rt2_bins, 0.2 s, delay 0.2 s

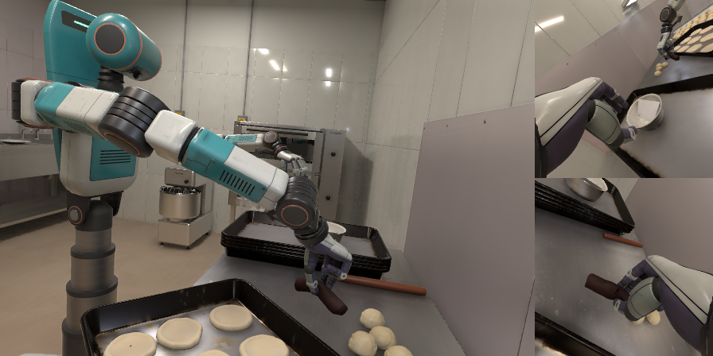R 709 -78 90, 0 1 -100, 56 83 0, 14, tips 15 32 122, 24 63 123, 6 60 123, -8 29 66, -17 31 58. L 494 442 228, 33 -24 -91, -75 52 -41, 38, tips 15 -21 122, 21 -74 123, 4 -74 122, -12 -75 119, -28 -76 107. Camera 794 -737 399, -32 94 -14, 94 34 9

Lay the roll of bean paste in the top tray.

0 116 144 140 127 129 133 254 128 128 128 128 128 128 128 128 128 128 128 128 128 128 128 128 128 128 128 128 128 150 128 128 128 128 128 128 128 128 128 128 128 128 128 128 128
